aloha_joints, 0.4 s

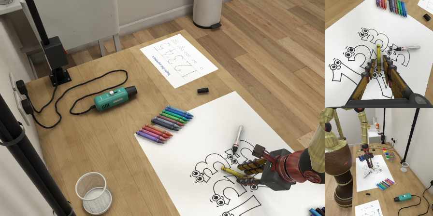R joints -50 34 54 96 -107 33 -15, 396 212 27, 47 -26 -84, -17 -96 20, 26. Torso joints 337. Camera 455 704 835, 24 -62 -74, -95 -31 -4
[-0.875, 0.599, 0.940, 1.671, -1.869, 0.582, -0.258, 0.19, 0.337]

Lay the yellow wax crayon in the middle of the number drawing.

[-0.876, 0.559, 0.923, 1.713, -1.849, 0.578, -0.281, 0.19, 0.337]
